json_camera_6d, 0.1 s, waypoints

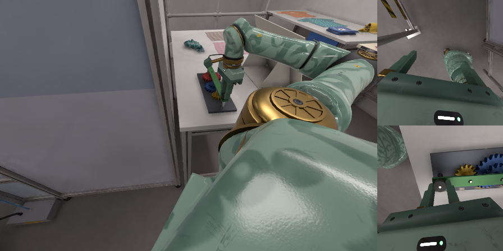R 152 -132 577, 2 67 74, -27 -72 65, 28. L -451 395 20, 0 66 75, 47 -66 59, 110. Base. Head -62 48. Camera 1278, 0 -67 -74
{"right": {"position": [0.152, -0.132, 0.577], "rotation": [-0.964, 0.208, -0.166, -0.265, -0.715, 0.646], "gripper": 0.028}, "left": {"position": [-0.451, 0.395, 0.020], "rotation": [-0.884, -0.352, 0.308, 0.467, -0.660, 0.588], "gripper": 0.110}, "base": [0.000, 0.000, 0.000], "head": [-1.083, 0.838]}

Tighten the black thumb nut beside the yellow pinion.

{"right": {"position": [0.151, -0.131, 0.577], "rotation": [-0.931, -0.265, 0.251, 0.365, -0.697, 0.617], "gripper": 0.015}, "left": {"position": [-0.452, 0.395, 0.021], "rotation": [-0.884, -0.348, 0.312, 0.467, -0.657, 0.591], "gripper": 0.110}, "base": [0.000, 0.000, 0.000], "head": [-1.080, 0.837]}
